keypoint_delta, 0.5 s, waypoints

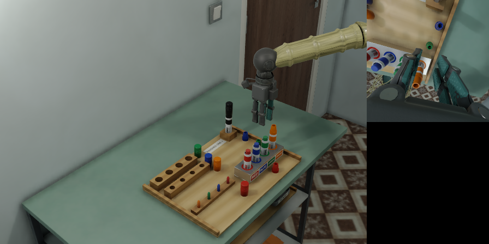R 264 947 1434, 1 100 -1, 68 0 74, 35. Camera 1105, -2 56 83, 100 3 0

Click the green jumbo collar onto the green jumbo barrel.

R494583508499501503499500503
